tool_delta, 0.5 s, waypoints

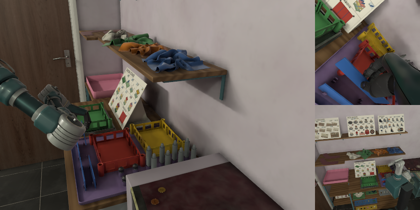R -353 558 1043, 15 98 -11, 88 -8 46, 0, tips 16 40 125, 22 55 126, 4 54 125, -13 51 122, -28 51 109. Base. Camera 679, 0 38 92, 100 -1 0

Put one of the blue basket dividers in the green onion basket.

R609537420478514436500t501517493i499489496m500497498r501497499l500500500 B500500500
